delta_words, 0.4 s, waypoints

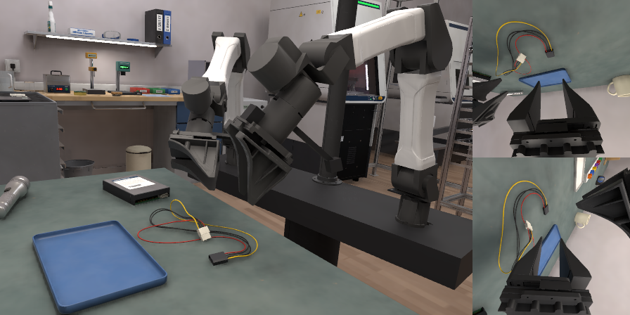R -35 204 683, -4 55 -83, -1 -83 -55, 34. L 34 191 575, -59 80 -15, 30 4 -95, 42. Camera 312, 1 23 97, 100 -6 0

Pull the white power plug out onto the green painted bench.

R down 2 away 1 tipaway 1 L right 1 down 1 away 1 tipaway 0 close 1
